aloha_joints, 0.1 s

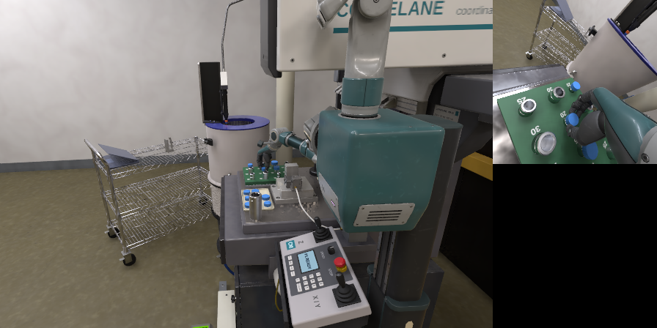R joints -32 51 66 63 51 -58 -3, 169 -811 58, -1 0 -100, 53 -85 0, 19, tips 15 30 124, 23 64 125, 6 64 125, -10 43 56, -22 42 51. Torso joints 788. Base. Camera 293 559 610, -2 -93 -36, -100 3 -3
[-0.565, 0.882, 1.143, 1.093, 0.891, -1.008, -0.057, 0.19, 0.015, 0.030, 0.124, 0.023, 0.064, 0.125, 0.006, 0.064, 0.125, -0.010, 0.043, 0.056, -0.022, 0.042, 0.051, 0.788, 0.000, 0.000, 0.000]

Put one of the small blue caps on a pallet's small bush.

[-0.565, 0.882, 1.143, 1.092, 0.891, -1.008, -0.058, 0.04, 0.015, 0.039, 0.121, 0.023, 0.060, 0.123, 0.006, 0.059, 0.123, -0.011, 0.042, 0.056, -0.021, 0.042, 0.051, 0.788, 0.000, 0.000, 0.000]
